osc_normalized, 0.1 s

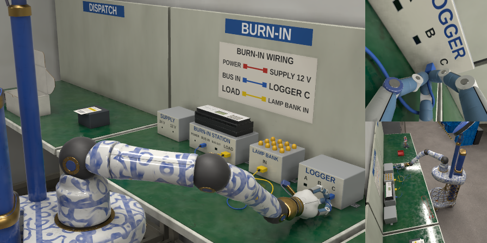R 819 44 836, 90 39 -18, 42 -73 54, 0, tips 0 -4 146, 10 7 145, -6 3 147. Base. Camera -26 -1254 1572, 26 92 -30, 96 -27 0

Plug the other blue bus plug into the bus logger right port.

[0.000, 0.000, 0.000, 0.000, 0.000, 0.000, 0.62, 0.000, 0.000, 0.000, 0.000, 0.000, 0.000, 0.000, 0.000, 0.000, 0.000, 0.000, 0.000]
